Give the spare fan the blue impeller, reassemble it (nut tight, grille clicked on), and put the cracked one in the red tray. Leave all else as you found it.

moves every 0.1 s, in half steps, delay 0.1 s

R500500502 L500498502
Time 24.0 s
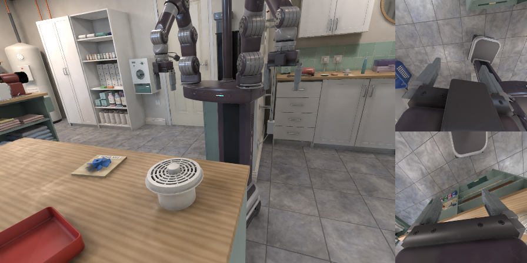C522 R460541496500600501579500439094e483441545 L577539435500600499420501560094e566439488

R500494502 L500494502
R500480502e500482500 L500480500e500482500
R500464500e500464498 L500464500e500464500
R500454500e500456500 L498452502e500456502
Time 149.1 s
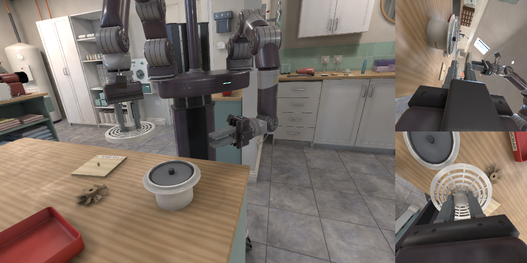C522 R449550386500600500414500448033e456438428 L508565387413502451498400499021e558497430

R546494468
R564498455
R576500449
R578508447
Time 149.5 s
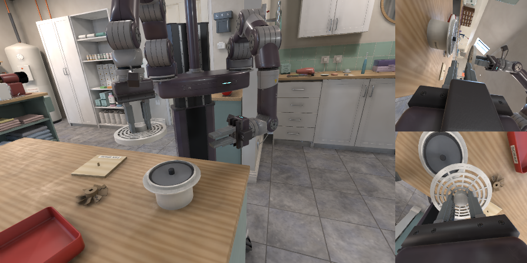C522 R460549377499600501414500448033e461439424 L508565387413503451498400499021e558497430

R572518449
R560532457
R547544469
R532552480
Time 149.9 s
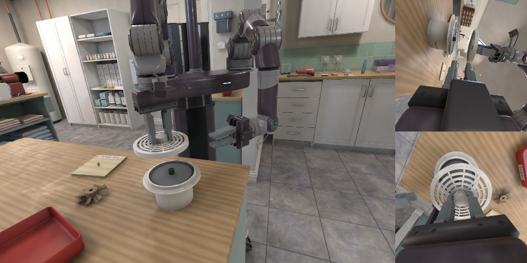C522 R474555367499600501414500448033e469446415 L508565387413503451498400499021e557497430

R519556489
R509544496
R503528500
R500512503
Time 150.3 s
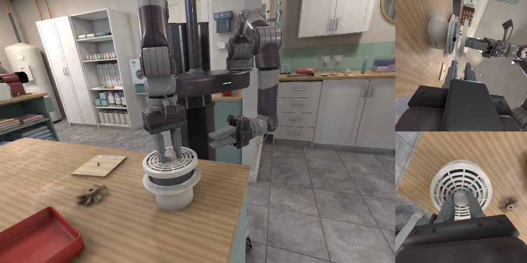C522 R478566364500600500414500448033e472454409 L508565387413503451498400499021e557497430

hold
hold
hold
R500508503
R500518503
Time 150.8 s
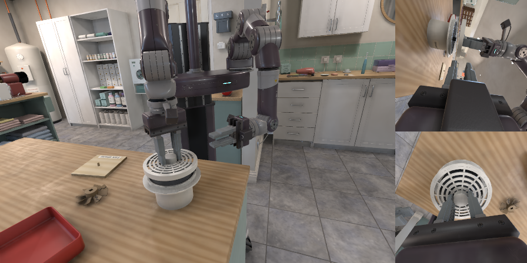C522 R478567364500600500414500448033e472456408 L508565387413502451498400499021e558497430

R500520503
R500520503
R500516503
R500512503
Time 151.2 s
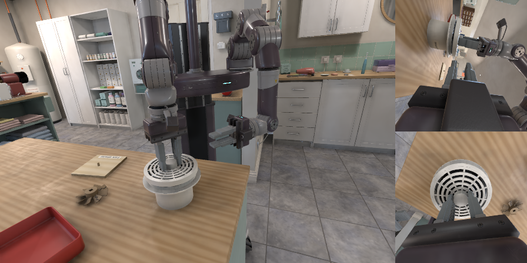C522 R478571364500600500414500448033e472459407 L508565387413502451498400499021e558497430

R501508502
R501504502
hold
R501500504
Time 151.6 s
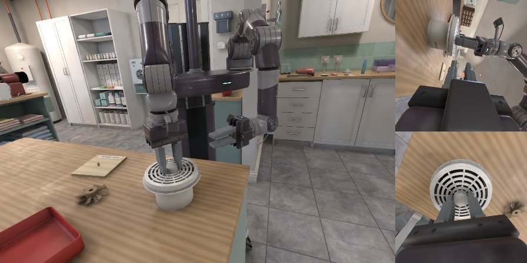C522 R478574364500600500414500448033e472460406 L508565387413502451498400499021e558497430

hold
hold
R501504502
R501510502
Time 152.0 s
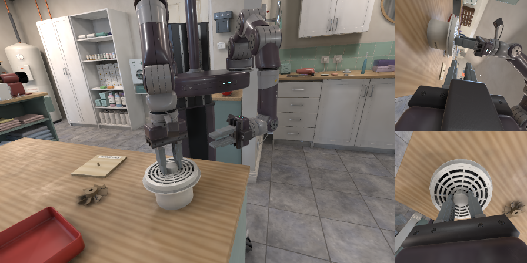C522 R478574364500600500414500448033e472460406 L508565387413502451498400499021e558497430

R501514502
R500520503
R500526503
R500532503
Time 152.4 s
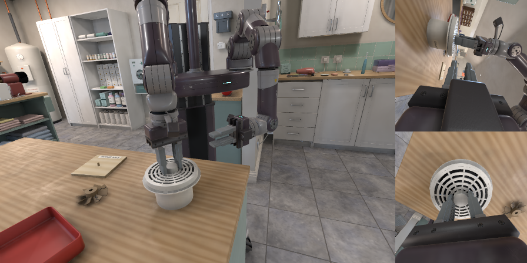C522 R478574364500600500414500448033e472461405 L508564387413502451498400499021e558497430

hold
hold
R500522503
R500514503
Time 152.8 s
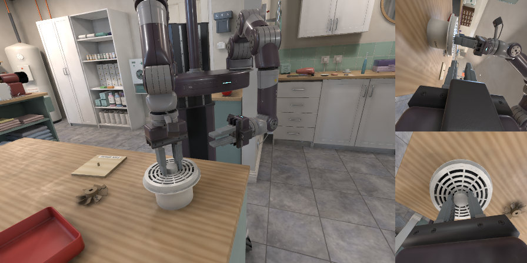C522 R478574364500600499414499448033e472461405 L508564388413502451498400499021e558497430

R500506503
R500500503
R500494503
R501492502
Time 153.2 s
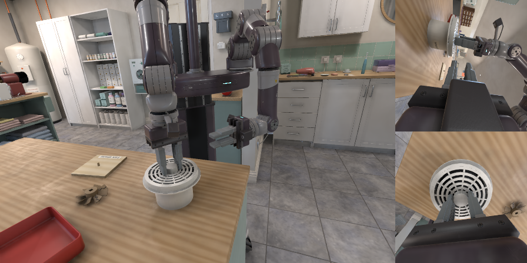C522 R478574364500600500414499448033e472461406 L508565387413502451498400499021e558497430

R501490502
hold
R501490504
hold
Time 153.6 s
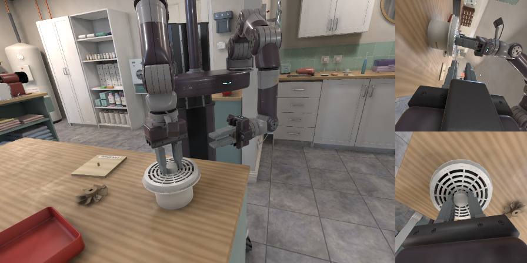C522 R478574364500600500414500448033e472460406 L508565387413502451498400499021e558496430

R501494502
hold
hold
R500498503
R500502503500500500514
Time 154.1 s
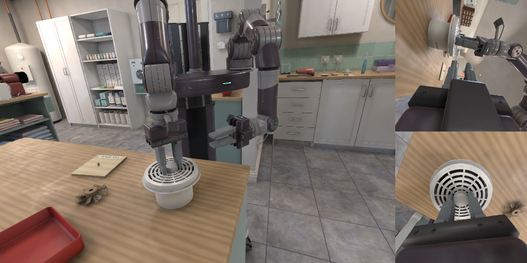C522 R478573364500600500414500448033e472460406 L508565387413502451498400499021e558496430

hold
hold
R502500503
R502498503
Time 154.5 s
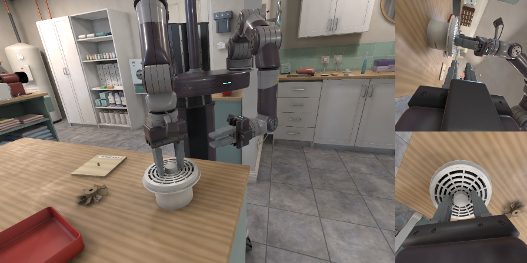C522 R478574364500600500414500448047e472460406 L508564387413502451498400499021e558497430

R500486503
R500472503
R500462503
R495460503
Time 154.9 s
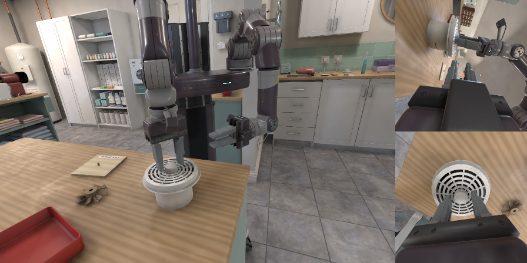C522 R478570364500600500414500448047e472458407 L508565387413502451498400499021e558497430

R478466503497506500500
R460474506496512501500
R435482509497518502500
R416486510495522503500
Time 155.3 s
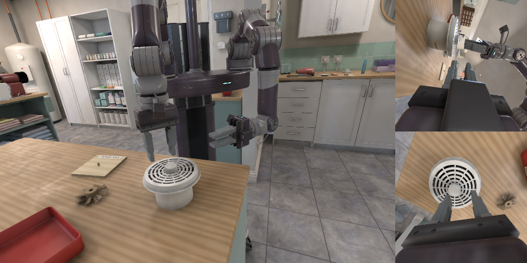C522 R471563365500600498411499454047e469453410 L508565387413502451498400499021e558497430

R402490510492524503500
R394494513492524503500
R392496513492524503500
R392500513492526503500
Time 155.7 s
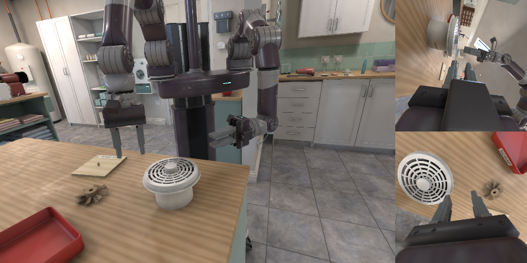C522 R450562367498600493404496471047e458450413 L508565387413502451498400499021e558497430

R393508515492526503500
R397516514492524503500
R409526510492524503500
R425534509491524501500
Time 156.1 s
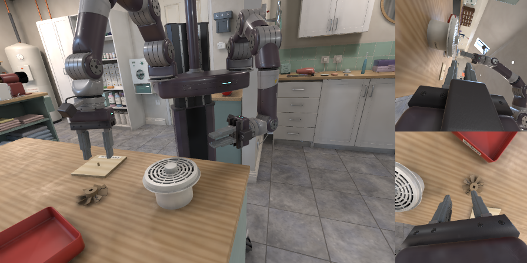C522 R427565369495599488401494490047e445451415 L508565387413502451498400499021e558497430

R447542508491524501500
R466546504492522503500
R483538504494516502500
R494526502496510501500
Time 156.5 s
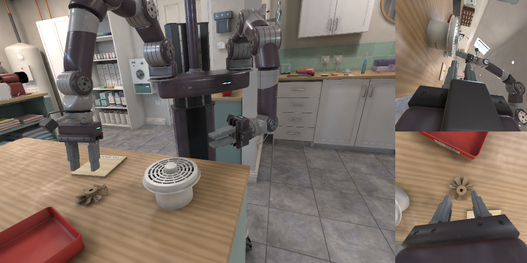C522 R417574370492598484400494507047e437458414 L508565387413503451498400499021e558497430

R500512503
hold
hold
hold
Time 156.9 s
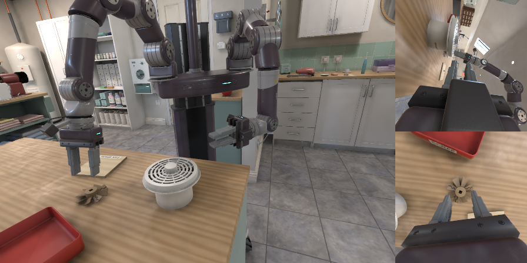C522 R416577370492598483401494510047e436460413 L508565387413502451498400499021e558497430

R501508502
R501518502
R501532502
R501544502
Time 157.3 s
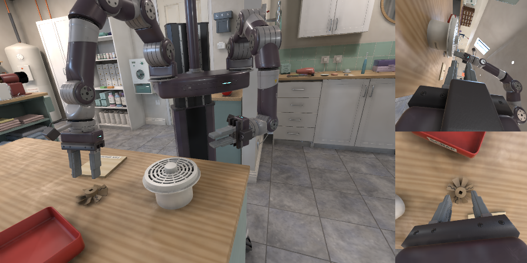C522 R416580370492598483401494510047e436462412 L508565387413502451498400499021e558497430

R500544503
R500536503
R502526503
R502518503
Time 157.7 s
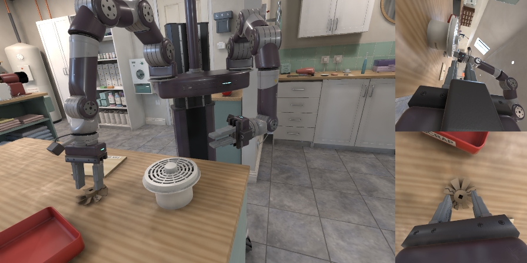C522 R416589370492598483401494510047e434470409 L508565387413503451498400499021e558497430

R501512502
R501508502
hold
hold
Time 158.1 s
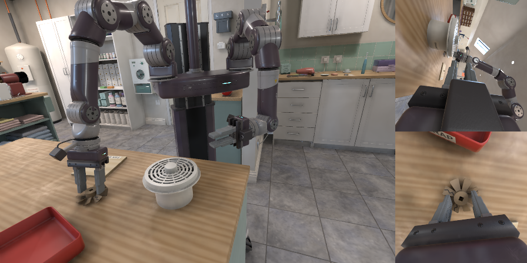C522 R416592370492598483401494510047e434473408 L508565387413503451498400499021e558497430

R500496503498500501460
R500498503498500501460
R501498502500500500465
hold
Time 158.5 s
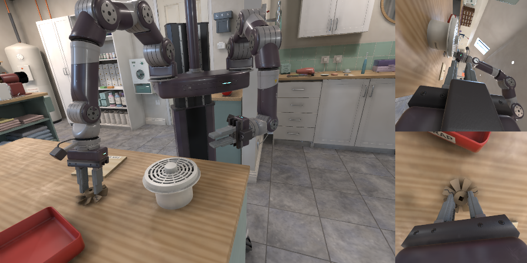C522 R416592370491598482401493510032e434473408 L508565387413502451498400499021e558497430

hold
hold
R501490502
R501478502
R501464502
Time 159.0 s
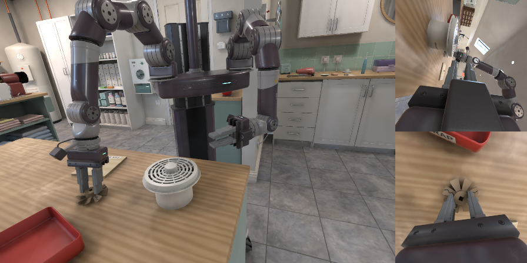C522 R416592370492598482401493510032e434472408 L508565387413503451498400499021e558497430

R501454502
R499448491
R495448476500498500500
R490452455
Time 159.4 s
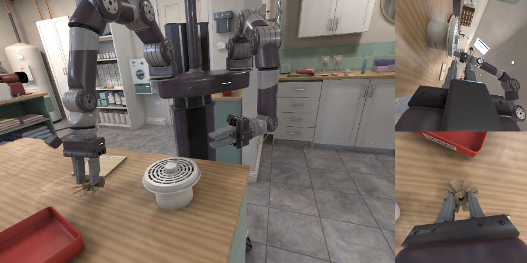C522 R416583369491598482401493510032e435465410 L508565387413502451498400499021e558497430

R489460439498496501500
R486466422
R481472408497496500500
R481480403496496501500
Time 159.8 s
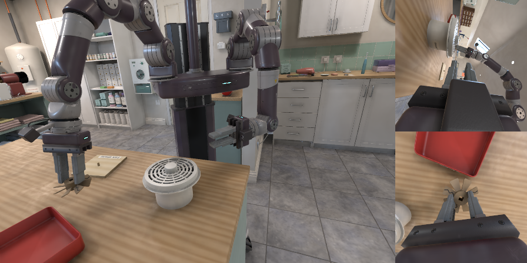C522 R413574356491598482401493508032e436465408 L508565387413503451498400499021e558497430

R480486406
R485492420497496502500
R489494436
R492496457496498501500
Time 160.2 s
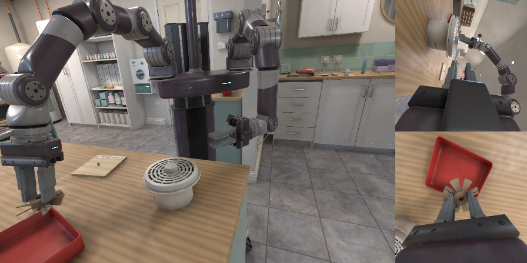C522 R409571336492598481400493505032e435476400 L508565387413503451498400499021e558497430

R494498475
R497498490
hold
hold
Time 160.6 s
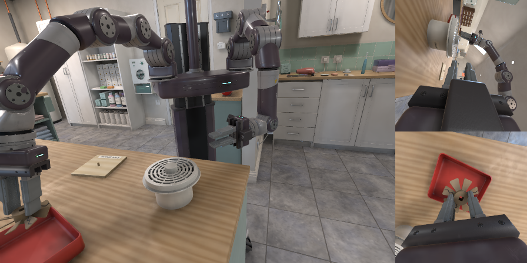C522 R407571329492597479400493504032e435482398 L508565387413503451498400499021e558497430

hold
R502508503502498499500
R504522502
R504542499503500500500
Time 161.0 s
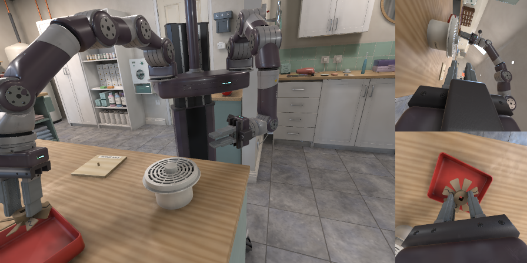C522 R407573329492598480400493503032e435483397 L508565387413502451498400499021e558497430

R504558499503500500500
R504560502502500499500
R501550502
R501536504
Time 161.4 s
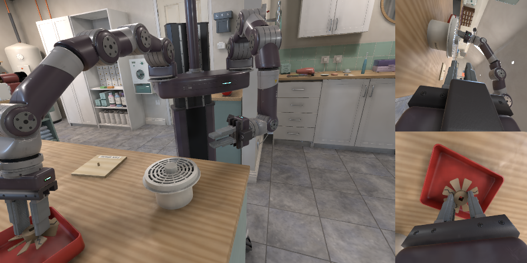C522 R408584328493598482400493503032e434494396 L508565387413503451498400499021e558497430

R501526504
R502516503
R501508502
R501502502
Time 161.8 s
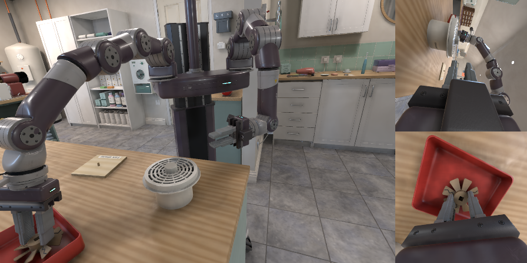C522 R408591328493598482400493503032e434500395 L508565387413503451498400499021e558497430

hold
hold
R502498503500500500515
hold
hold
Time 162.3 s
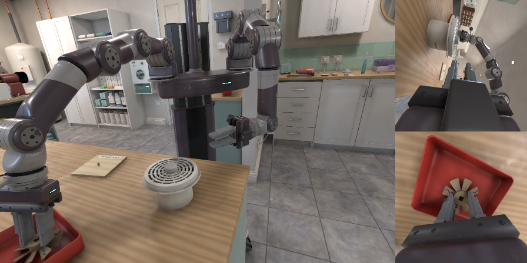C522 R408591328493598482400493503044e434501395 L508565387413502451498400499021e558497430

hold
R501492504
R501484504
R501468502
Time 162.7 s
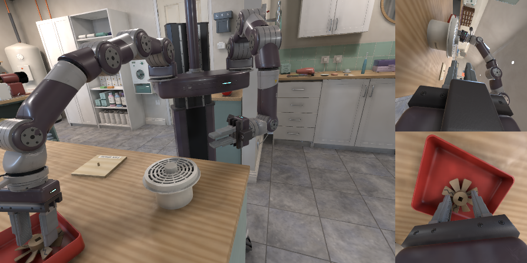C522 R408592328493598482400493503047e434501395 L508565387413502451498400499021e558497430

R501450502
R503436508500500500540
R507424517500500500540
R510424525500500500535
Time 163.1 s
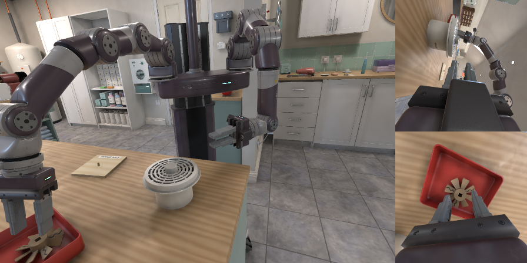C522 R408582328493598481400493503059e435491396 L508565387413502451498400499021e558497430

R512436531
R511454529
R508470521
R505482514
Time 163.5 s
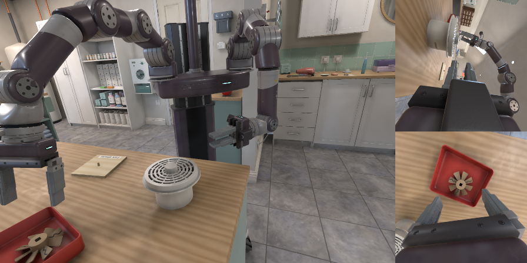C522 R410569334492598481400493504094e436475400 L508565387413502451498400499021e558497430

hold
hold
hold
hold
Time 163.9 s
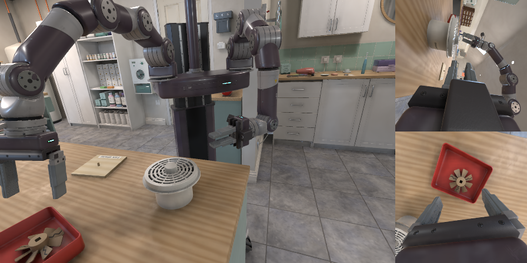C522 R411567335493598481400493503094e436473401 L508565387413502451498400499021e558497430

R502496503
hold
hold
hold
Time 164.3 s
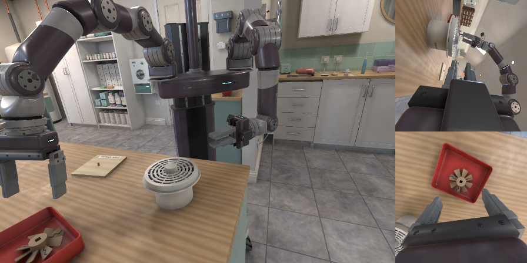C522 R411566335493598481400493503094e436473401 L508565387413502451498400499021e558497430

hold
hold
hold
hold
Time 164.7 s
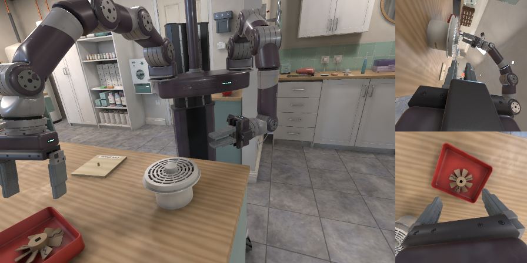C522 R411566335493598481400493503094e436473401 L508565387413502451498400499021e558497430

done
